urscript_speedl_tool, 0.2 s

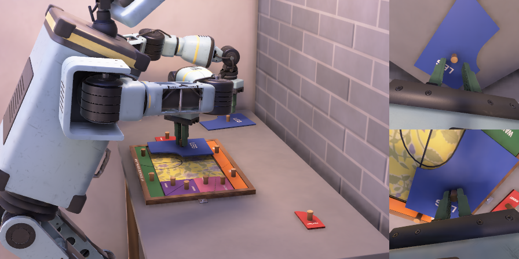R -46 650 1757, -1 100 0, -81 -1 59, 15. L 129 638 2095, 0 100 0, -72 0 69, 34. Base. Camera 696, 0 33 95, 100 0 0

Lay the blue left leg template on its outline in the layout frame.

speedl(in_tool([0.008, 0.005, 0.032, 0.04, 0.02, -0.04]), a=5) # right
rq_move(255) # right
speedl(in_tool([0.004, -0.006, 0.089, 0.00, 0.00, 0.00]), a=5) # left
rq_move(177) # left
set_base([0.000, 0.000, 0.00])
